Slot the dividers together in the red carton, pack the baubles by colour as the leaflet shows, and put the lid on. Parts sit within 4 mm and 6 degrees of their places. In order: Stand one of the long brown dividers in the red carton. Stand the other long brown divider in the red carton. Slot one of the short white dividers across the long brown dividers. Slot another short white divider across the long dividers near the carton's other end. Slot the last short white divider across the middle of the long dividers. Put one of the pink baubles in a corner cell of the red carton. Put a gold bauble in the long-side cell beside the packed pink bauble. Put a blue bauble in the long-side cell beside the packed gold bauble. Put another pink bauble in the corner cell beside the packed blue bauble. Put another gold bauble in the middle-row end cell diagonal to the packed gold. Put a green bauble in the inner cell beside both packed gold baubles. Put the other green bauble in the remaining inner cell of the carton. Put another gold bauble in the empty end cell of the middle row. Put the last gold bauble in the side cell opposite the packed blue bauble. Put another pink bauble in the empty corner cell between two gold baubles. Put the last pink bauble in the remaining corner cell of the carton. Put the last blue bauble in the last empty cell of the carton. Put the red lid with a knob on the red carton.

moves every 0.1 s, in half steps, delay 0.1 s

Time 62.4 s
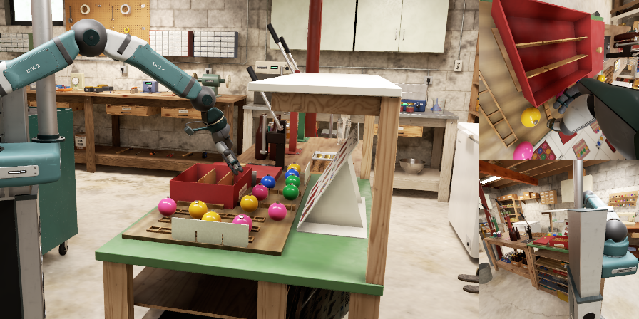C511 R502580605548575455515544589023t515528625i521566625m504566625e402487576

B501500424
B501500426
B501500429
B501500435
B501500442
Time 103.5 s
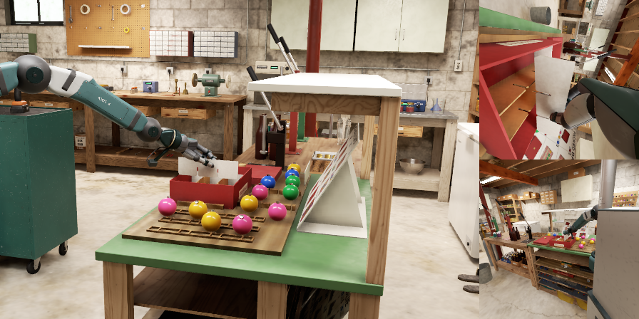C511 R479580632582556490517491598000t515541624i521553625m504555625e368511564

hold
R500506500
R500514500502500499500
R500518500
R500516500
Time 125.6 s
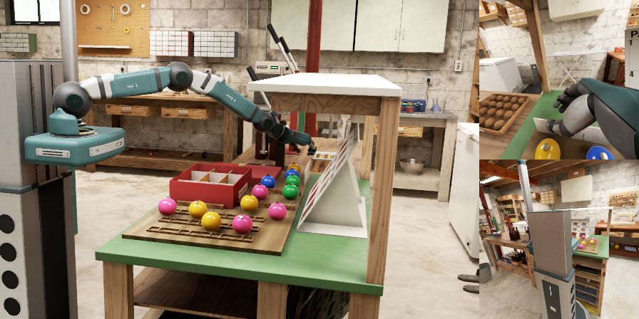C511 R569586715529568568594495465027t515526624i521567625m504567625e452519657

R506524494
R501508497
R501500497500500500500
hold
R499500498
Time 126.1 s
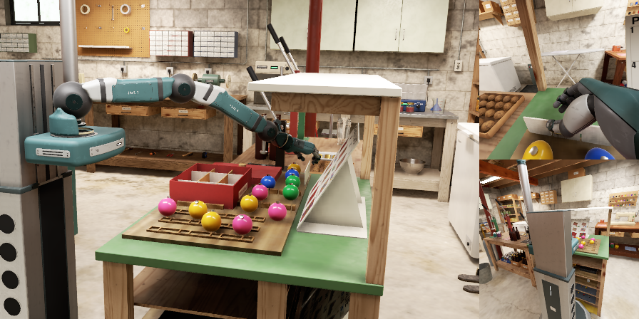C511 R570591714530567568593494464027t515526624i521567625m504567625e452523656

hold
hold
R499494498
R498492497
R499512498502500499500
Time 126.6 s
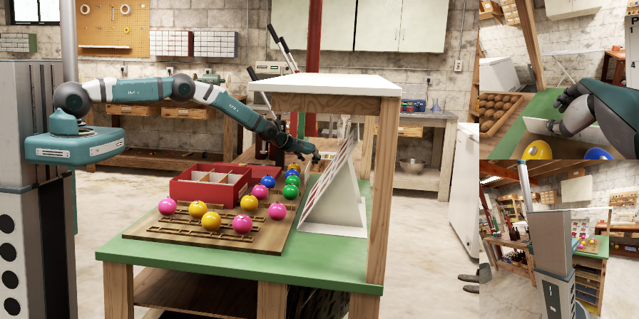C511 R570590714530567567593494464027t515526624i521567625m504567625e452521656

R499538498
R500546500
R500536500500500500500
R499518498
hold
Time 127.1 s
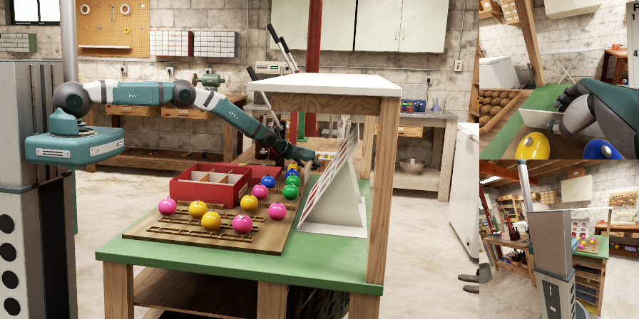C511 R570599713530567568593494464027t515526624i521567625m504567625e453529656

hold
R500500500
Rt500504500i500496500m500496500
hold
Ri500496500m500496500
Rt500503500i500496500m500496500
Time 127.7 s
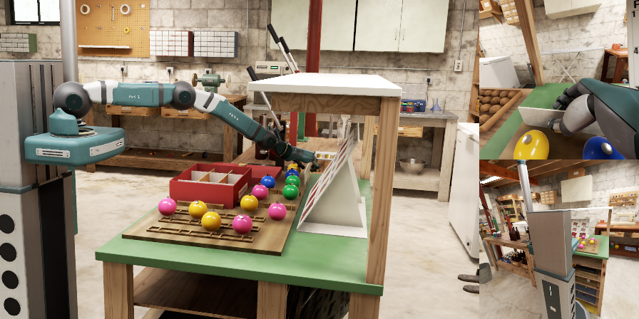C511 R570599713531567568593494464019t515529624i521564625m504564625e453529656

Ri500496500m500496500
Rt500503500i500496500m500496500
Ri500495500m500496500
Rt500503500i500495500m500496500
Rt499503500i500495500m500496500
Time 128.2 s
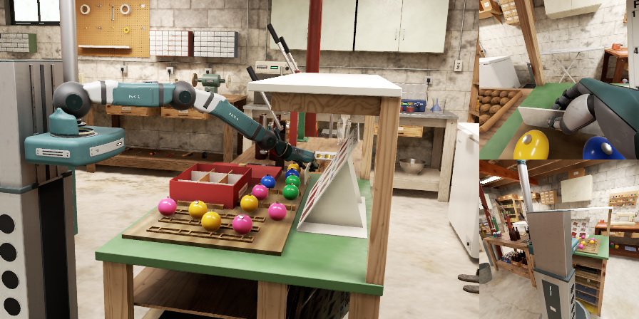C511 R570599713531567568593494464010t516533624i521557625m504558625e453529656

Rt499498500i500495500m500496500
Ri500495500m500496500
Ri500496500m500495500
Rt500502500i500499499m500501500
Rt501508499i499496498m500500499
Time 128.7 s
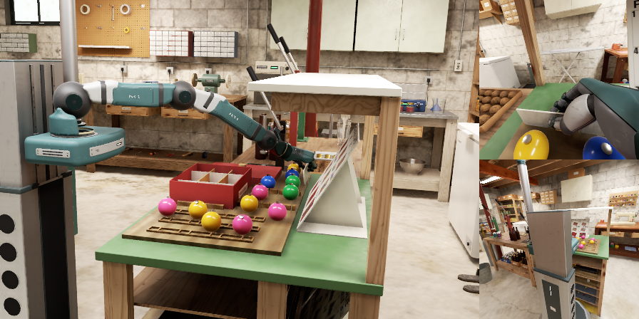C511 R570599713531567568593494464005t515531624i521551625m504552625e453529656

Rt500505500i500499500m500498500
Rt500504501
Rt500502500i500499500m501500500
Rt501509497i499495497m501499498
Rt502514494i499492496m500497497
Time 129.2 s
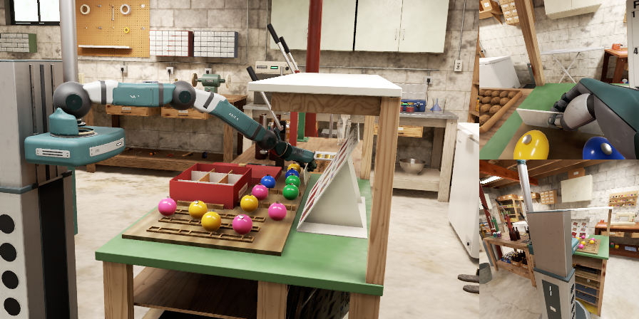C511 R570599713531567568593494464000t515536624i521550625m505553625e453529656

hold
R500496500t501513496i499491497m500494498
R500484500
R498468501
R490442503t501513495i499491496m500496498
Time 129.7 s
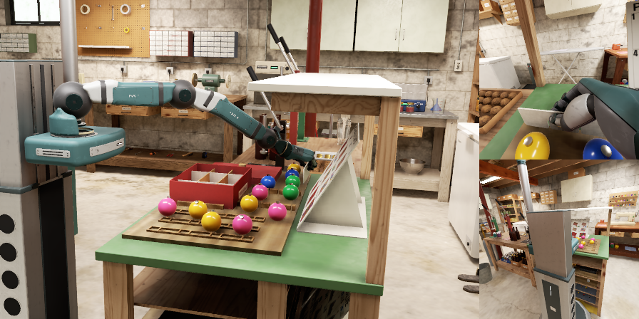C511 R570596713531567568593494464000t515537624i521550625m504551625e453525656

R480424509500498500500
R458424520500494500500
R436436533498492501500
R422450541498490501500
R415462545500490500500
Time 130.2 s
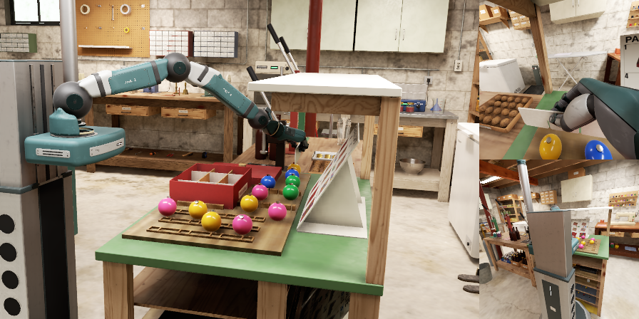C511 R557578720527567569595493469000t515537624i520550625m504551624e446501658

R412474548501488502500
R408484550499488503500
R407490551498486501500
R408492552500486500500
R408496552500486500500
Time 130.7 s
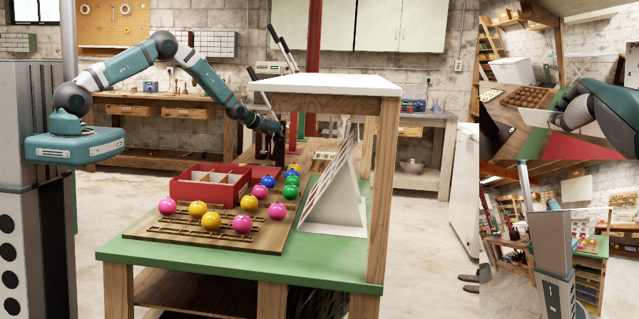C511 R532573732519567572598493480000t515537624i520550625m504551624e435486662

R405500552500486500500
R405500552501486502500
R408500552499486503500
R408502552498484501500
R407500551500484500500
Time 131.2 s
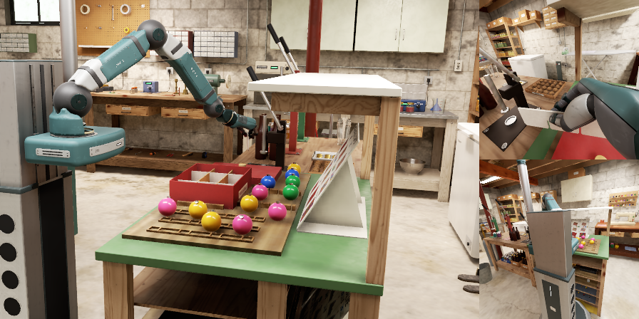C511 R507573745509567574600494493000t515537624i520550625m504551624e426479667

R407500551500484500500
R407498551500484500500
R407500551500484500500
R405500552500482500500
R405502552500482500500
